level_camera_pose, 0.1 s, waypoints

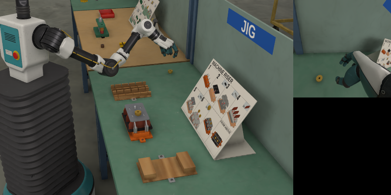R 138 809 1906, 20 96 20, 91 -11 -39, 43, tips 15 18 124, 23 76 126, 6 76 125, -10 40 66, -21 39 60. Base. Camera 960, 0 50 87, 100 -1 0
R535702727520596520591489461043t500500500i500500500m500500500r500500500l500500500 B500500500

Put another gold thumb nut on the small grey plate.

R535703728518596520595488470043r500500499 B501500501
